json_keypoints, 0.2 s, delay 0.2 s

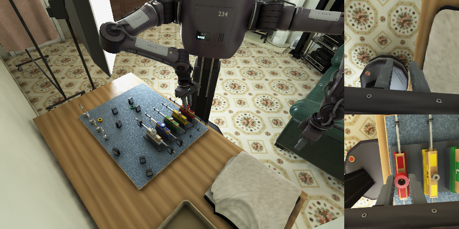R 248 -62 866, 12 18 -98, 85 -53 0, 24. L 427 432 926, 0 0 -100, 85 -53 0, 28. Base. Camera 958 25 1542, -67 -16 -73, -24 97 0
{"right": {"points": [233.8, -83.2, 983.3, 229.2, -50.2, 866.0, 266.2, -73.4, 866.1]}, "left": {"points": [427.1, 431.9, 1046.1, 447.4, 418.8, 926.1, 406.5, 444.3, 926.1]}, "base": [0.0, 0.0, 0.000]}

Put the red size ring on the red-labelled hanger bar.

{"right": {"points": [245.4, -66.2, 981.0, 240.5, -54.7, 861.3, 257.5, -65.4, 861.2]}, "left": {"points": [427.4, 432.0, 1045.9, 447.6, 418.9, 926.0, 406.7, 444.5, 925.9]}}
